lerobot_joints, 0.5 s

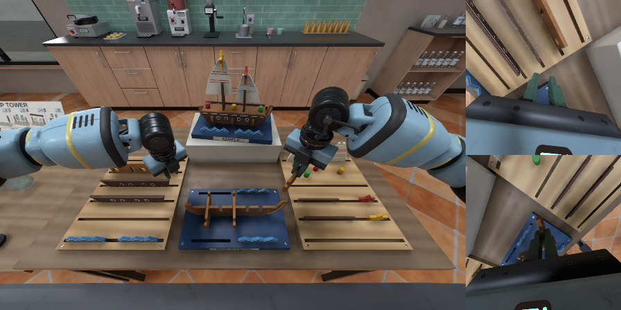R joints 100 43 -73 110 -96 100 -73, 468 -194 163, 0 1 -100, -67 -74 0, 7. L joints 110 41 -97 106 74 -86 112, 508 211 101, 15 14 -98, 71 -71 0, 20. Torso joints 435. Base. Head 0 47. Camera 178 0 545, 68 0 -73, 0 -100 0
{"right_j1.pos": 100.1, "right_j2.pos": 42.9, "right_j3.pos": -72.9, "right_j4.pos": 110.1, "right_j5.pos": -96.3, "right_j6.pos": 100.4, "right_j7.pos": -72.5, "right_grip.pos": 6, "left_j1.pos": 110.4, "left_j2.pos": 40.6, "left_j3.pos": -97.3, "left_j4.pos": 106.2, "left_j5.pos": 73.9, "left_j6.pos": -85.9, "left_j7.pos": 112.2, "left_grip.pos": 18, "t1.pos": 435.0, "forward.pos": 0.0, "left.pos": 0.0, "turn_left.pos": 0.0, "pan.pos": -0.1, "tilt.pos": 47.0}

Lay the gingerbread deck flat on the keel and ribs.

{"right_j1.pos": 105.6, "right_j2.pos": 31.3, "right_j3.pos": -79.6, "right_j4.pos": 113.3, "right_j5.pos": -93.3, "right_j6.pos": 98.1, "right_j7.pos": -90.7, "right_grip.pos": 0, "left_j1.pos": 110.2, "left_j2.pos": 38.3, "left_j3.pos": -98.6, "left_j4.pos": 84.8, "left_j5.pos": 71.3, "left_j6.pos": -94.2, "left_j7.pos": 131.4, "left_grip.pos": 18, "t1.pos": 434.9, "forward.pos": -0.1, "left.pos": 0.2, "turn_left.pos": 0.0, "pan.pos": -0.1, "tilt.pos": 47.0}
